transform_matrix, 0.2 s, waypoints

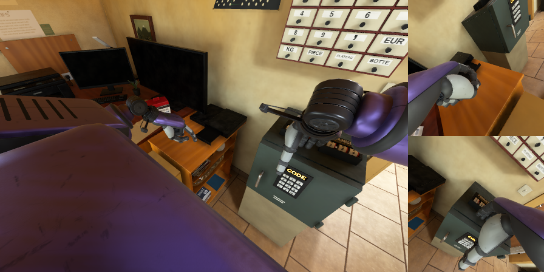R 661 61 991, 0 0 -100, 100 0 0, 168, tips 26 -18 216, 37 182 218, 7 183 219, -22 184 213, -49 181 180. L 530 630 793, 2 -1 -100, -91 41 -2, 0, tips 58 -137 165, 50 -192 212, 10 -70 112, -17 -66 103, -38 -65 96. Camera 121 55 1456, 57 49 -66, 65 -76 -1
right matrix: 0.001 1.000 0.001 0.661 1.000 -0.001 0.002 0.061 0.002 0.001 -1.000 0.991; gripper: 0.168; thumb: 0.026 -0.018 0.216; index: 0.037 0.182 0.218; middle: 0.007 0.183 0.219; ring: -0.022 0.184 0.213; little: -0.049 0.181 0.180
left matrix: -0.407 -0.913 0.021 0.530 -0.913 0.407 -0.010 0.630 0.001 -0.023 -1.000 0.793; gripper: 0.000; thumb: 0.058 -0.137 0.165; index: 0.050 -0.192 0.212; middle: 0.010 -0.070 0.112; ring: -0.017 -0.066 0.103; little: -0.038 -0.065 0.096

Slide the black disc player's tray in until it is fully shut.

right matrix: 0.001 1.000 0.001 0.661 1.000 -0.001 0.000 0.061 0.000 0.001 -1.000 0.991
left matrix: -0.462 -0.886 0.031 0.543 -0.887 0.462 -0.012 0.636 -0.004 -0.033 -0.999 0.771; thumb: 0.058 -0.136 0.165
